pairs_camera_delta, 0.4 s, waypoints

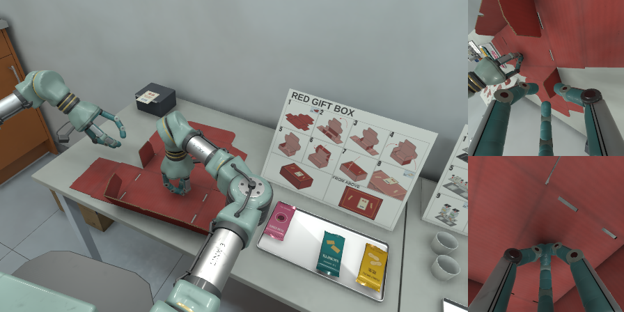R -166 104 956, -6 73 68, -29 64 -71, 0, tips 0 -7 145, 5 1 146, -5 2 146. L -359 -48 957, 66 61 45, -75 44 49, 30, tips 0 23 147, 20 -11 147, -20 -11 147. Base. Camera 746, 6 -74 -67

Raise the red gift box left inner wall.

R: position x=-1 y=+12 z=+10 rotation rx=-0.4 ry=+0.0 rz=-0.2 grip=+48 thumb thumb_x=+0 thumb_y=+30 thumb_z=-22 index index_x=-37 index_y=-20 index_z=-36 middle middle_x=+37 middle_y=-20 middle_z=-36 | L: position x=-108 y=+34 z=+10 rotation rx=-1.8 ry=+13.0 rz=+1.2 grip=+1 thumb thumb_x=+0 thumb_y=+0 thumb_z=+0 index index_x=+0 index_y=+0 index_z=+0 middle middle_x=+0 middle_y=+0 middle_z=+0 | base forward=+0 left=+0 turn_left=+0.0
